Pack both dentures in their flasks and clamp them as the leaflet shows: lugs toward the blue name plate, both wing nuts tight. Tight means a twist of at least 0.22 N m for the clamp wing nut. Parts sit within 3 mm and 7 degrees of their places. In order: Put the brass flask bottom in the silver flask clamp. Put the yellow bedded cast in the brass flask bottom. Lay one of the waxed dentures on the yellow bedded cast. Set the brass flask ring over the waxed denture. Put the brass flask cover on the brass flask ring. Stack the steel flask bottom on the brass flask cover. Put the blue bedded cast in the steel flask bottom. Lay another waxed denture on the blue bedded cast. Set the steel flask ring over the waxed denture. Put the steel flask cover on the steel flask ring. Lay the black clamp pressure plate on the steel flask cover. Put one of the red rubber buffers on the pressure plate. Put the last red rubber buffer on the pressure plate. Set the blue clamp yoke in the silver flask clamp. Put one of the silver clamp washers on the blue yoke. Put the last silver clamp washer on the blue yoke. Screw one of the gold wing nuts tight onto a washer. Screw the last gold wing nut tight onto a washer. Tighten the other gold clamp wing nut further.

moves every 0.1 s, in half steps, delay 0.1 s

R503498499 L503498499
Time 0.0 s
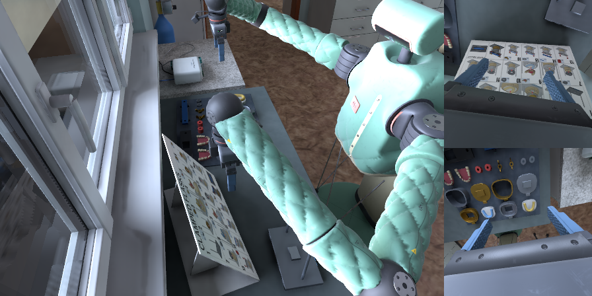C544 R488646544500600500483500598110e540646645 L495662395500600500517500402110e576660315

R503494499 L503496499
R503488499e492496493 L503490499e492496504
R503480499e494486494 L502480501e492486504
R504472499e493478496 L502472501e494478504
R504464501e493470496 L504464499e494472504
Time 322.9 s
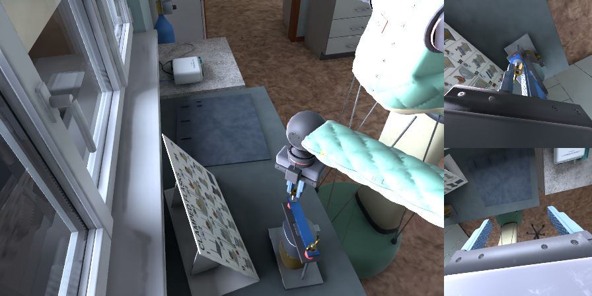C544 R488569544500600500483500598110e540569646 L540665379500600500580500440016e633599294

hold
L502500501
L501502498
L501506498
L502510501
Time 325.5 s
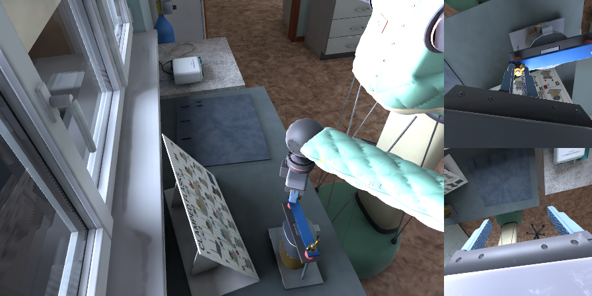C544 R488569544500600500483500598110e540569646 L540670379500600500449500414015e632599294

L502500501500610500500
L501500503500612500500e487500502
L501500503500612500500
L501500503500610500500
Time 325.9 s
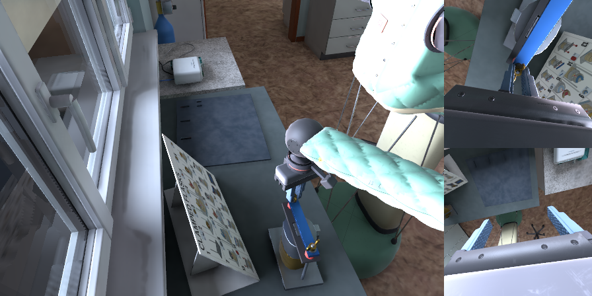C544 R488569544500600500483500598110e540569646 L540670379500600500403500475015e632598294

L501500503500610500500
L503500503500612500500e489498501
L503500503500610500500
L503500503500612500500
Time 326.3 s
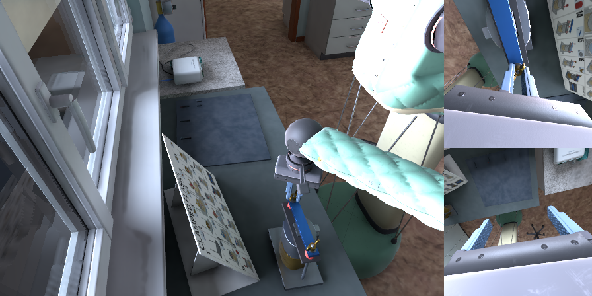C544 R488569544500600500483500598110e540569646 L540670379500600500413500550015e631597294

L503498503500612500500
L503498503500612500500e487496502
L503498503500612500500
L505498504500612500500
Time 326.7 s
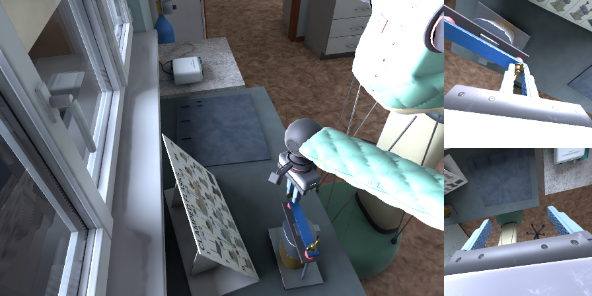C544 R488569544500600500483500598110e540568646 L540670379500600500475500597015e631596294

L505498504500602500500
L506498502500566500500
hold
L504498501500504500500
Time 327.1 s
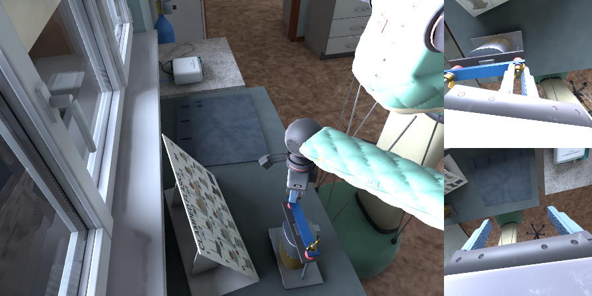C544 R488569544500600500483500598110e540568646 L540670379500600500524500597015e631596294

hold
L502496501
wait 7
L502498501500500500514
L504498501500500500509
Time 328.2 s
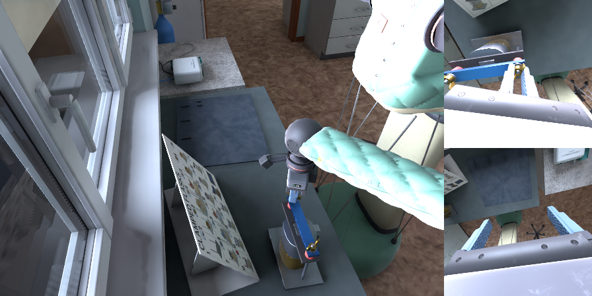C544 R488569544500600500483500598110e540568646 L540670379500600500524500597015e631596294

hold
L504498501
hold
L504484501500490500500
L504464501500474500500
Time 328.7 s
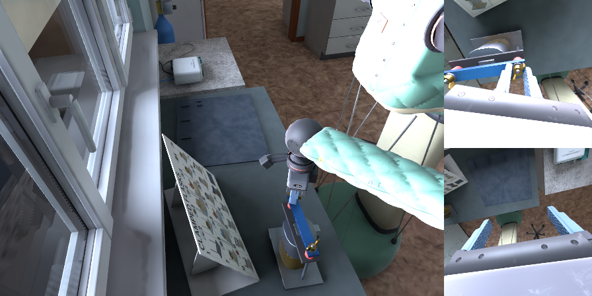C544 R488569544500600500483500598110e540568646 L540670379500600500523500597024e632596293

L502460501500446500500
L502476501500414500500
L502494501500394500500
L502498501500388500500
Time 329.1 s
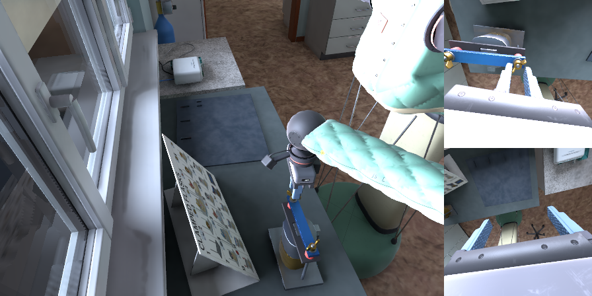C544 R488569544500600500483500598110e540568646 L540664379500600500488500599024e632595293

L500498500500388500500e487500502
L502498501500392500500
L502496501500392500500
L504498501500388500500
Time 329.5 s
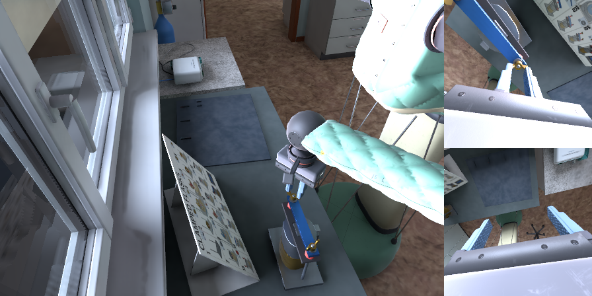C544 R488569544500600500483500598110e540568646 L540665379500600500415500553024e632596293

L502498501500390500500
L501498503500388500500
L501496503500390500500e489504501
L502496501500388500500
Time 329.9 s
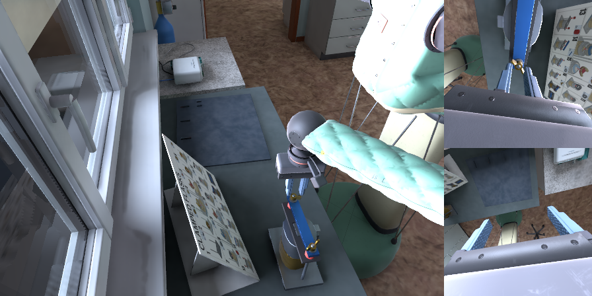C544 R488569544500600500483500598110e540568646 L540665379500600500403500477024e632597293

L502496501500386500500
L502498501500390500500
L502498501500388500500e486504504
L502498501500390500500
